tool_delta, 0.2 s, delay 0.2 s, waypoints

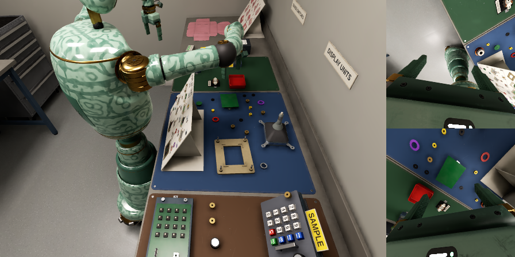R 167 640 1035, 0 100 -1, -69 -1 -72, 110. L -247 511 1246, 0 100 0, 66 0 -75, 110. Base. Camera 848, -4 71 70, 100 5 0

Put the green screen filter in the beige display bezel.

R502497555500500534500 L500500500 B500500500
